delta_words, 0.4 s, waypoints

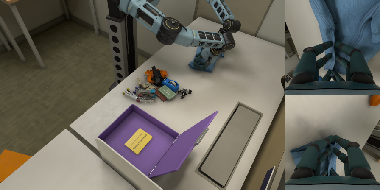R 311 781 880, -43 87 23, -81 -49 32, 0, tips 19 -2 131, 19 8 133, -19 6 132, -19 -8 132. L 372 781 991, -42 89 15, 79 44 -41, 0, tips 19 9 130, 19 -7 129, -19 -7 130, -19 9 130. Base. Camera 1563, 0 77 64, 100 0 0

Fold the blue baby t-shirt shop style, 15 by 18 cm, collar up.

R right 6 down 1 near 4 tipnear 4 tipright 11 open 24t500481500i500514499m500519498r500484498 L right 5 near 3 tipnear 5 tipright 9 open 33t500515501i500481502m500482501r500516501 B500500500
